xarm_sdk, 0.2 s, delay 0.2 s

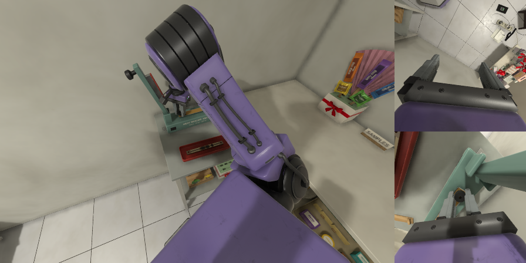R 519 -352 88, 0 0 -100, 93 36 0, 25. L 459 401 302, 0 0 -100, 0 100 0, 94. Head -45 52. Camera 103 -53 582, 43 -43 -79, -71 -71 0
right.set_servo_cartesian([518.6, -352.1, 87.7, 179.8, -0.2, 111.0])
right.set_gripper_position(222)
left.set_servo_cartesian([459.4, 400.8, 301.7, -180.0, 0.0, -180.0])
left.set_gripper_position(850)
head.move(-45.0, 52.1)

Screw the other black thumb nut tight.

right.set_servo_cartesian([518.8, -352.1, 87.6, 179.9, -0.2, 134.3])
right.set_gripper_position(358)
left.set_servo_cartesian([459.4, 401.0, 301.7, -180.0, 0.0, -180.0])
head.move(-44.9, 52.1)
